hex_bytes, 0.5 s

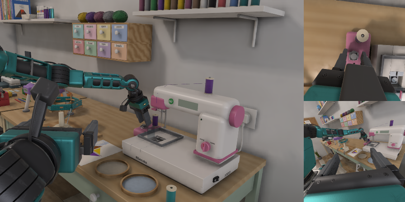R -148 164 425, -5 7 100, 100 2 5, 94. L -18 392 1147, 32 91 26, 63 0 -78, 43. Camera 470, 1 25 97, 100 -4 0

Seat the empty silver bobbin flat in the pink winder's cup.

800800800800800800000731808485800800800772
